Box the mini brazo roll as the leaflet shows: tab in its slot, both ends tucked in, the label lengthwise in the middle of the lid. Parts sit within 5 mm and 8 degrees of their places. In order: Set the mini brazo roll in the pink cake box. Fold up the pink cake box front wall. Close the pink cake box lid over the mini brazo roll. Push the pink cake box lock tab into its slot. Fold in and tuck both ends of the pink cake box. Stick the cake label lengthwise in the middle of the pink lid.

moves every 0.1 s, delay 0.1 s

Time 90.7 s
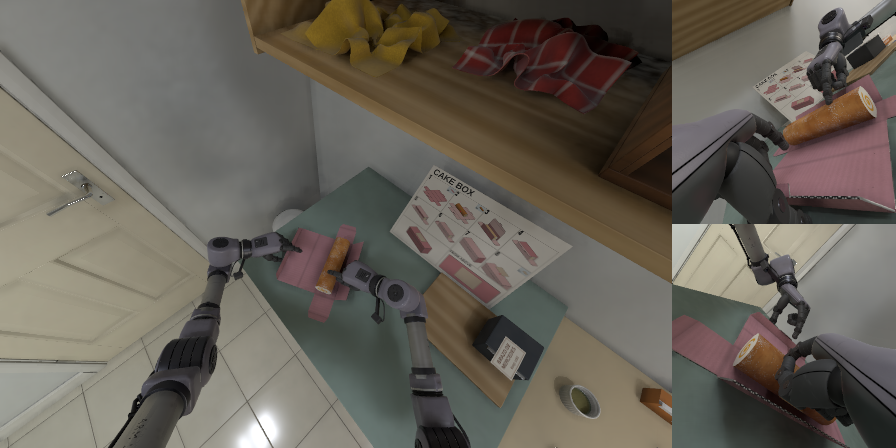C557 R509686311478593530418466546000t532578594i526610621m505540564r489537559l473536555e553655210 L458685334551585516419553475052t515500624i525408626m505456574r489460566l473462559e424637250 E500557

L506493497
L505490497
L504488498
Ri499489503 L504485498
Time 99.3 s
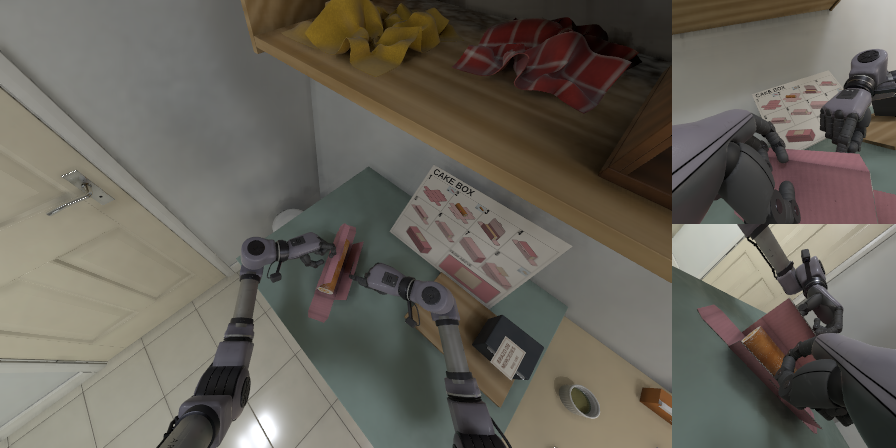C557 R529679307477589539410465527000t532578594i526609622m505540564r489537559l473536555e574654208 L494666320557582493426547452010t515472609i522436610m505456574r489460566l473462560e441647237 E500557

R516498497504496499500i500501500 L508506498496505516500
R507499499502498500500 L503508500496504517500
L502510500496503517500i500499500
L500512500495503516500
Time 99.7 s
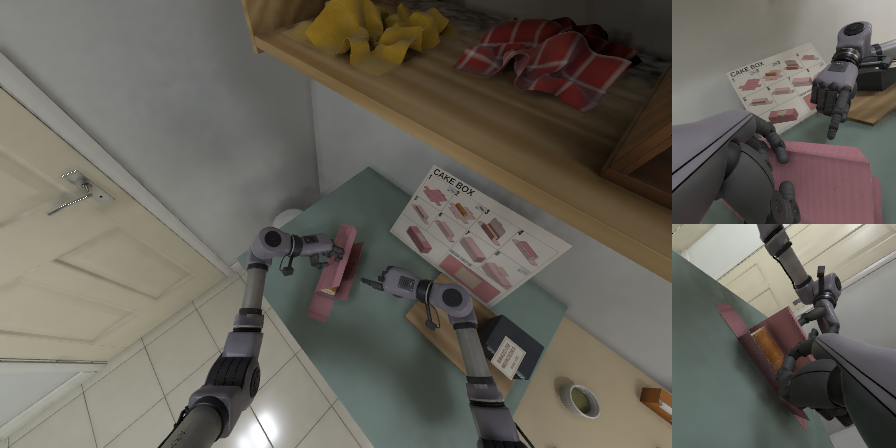C557 R537678306475586544408464518000t532578594i526610621m505540564r489537559l473536555e582652206 L497669319535592485414526455010t516472609i522437609m505456574r489460566l473462560e446645242 E500557

L497513501495502515500i500499500
L494513502496501513500i500499500
L494511502498501509500
L495509502498500506500i500499501
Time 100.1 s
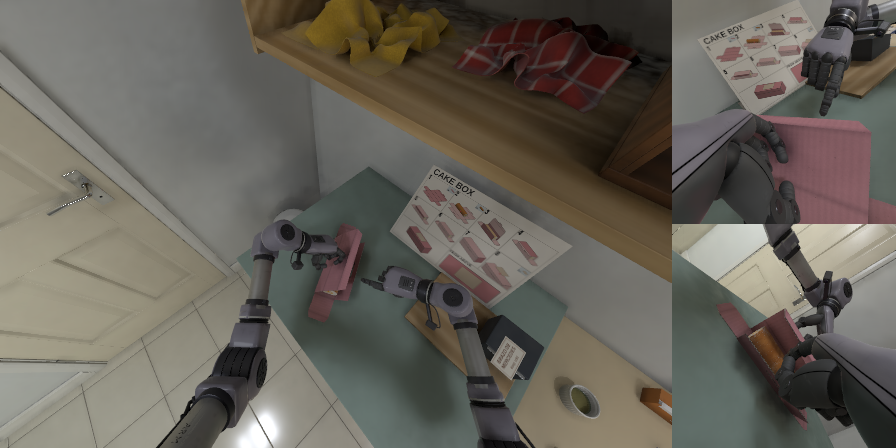C557 R537678306475586544408464518000t532578594i526610621m505540564r489537559l473536555e582652206 L495675319514596478410503457010t516472609i522436609m505456574r489460566l473462560e449642246 E500557

L497507501499500504500i500498501
L499504500
L500502500500500501500
hold
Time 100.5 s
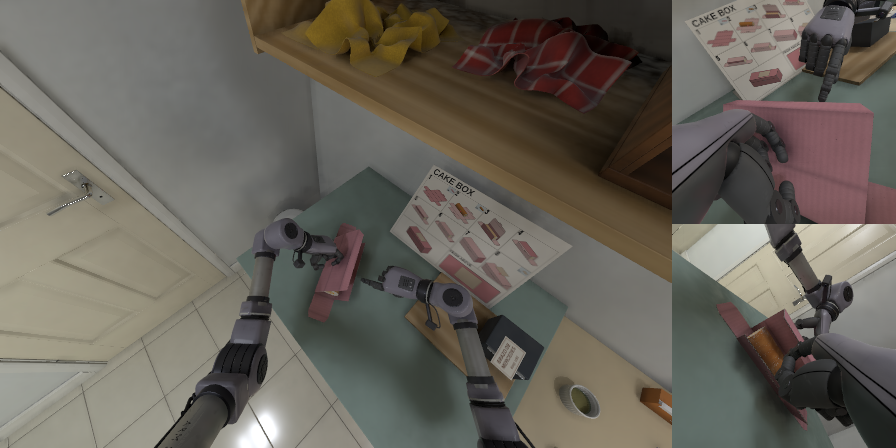C557 R537678306475586543408464518000t532578594i526610622m505540564r489537559l473536555e582652206 L493678320508597476410496457011t516472609i522435610m505456574r489460566l473462560e450642247 E500557

hold
hold
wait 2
L501500500
Li500500499
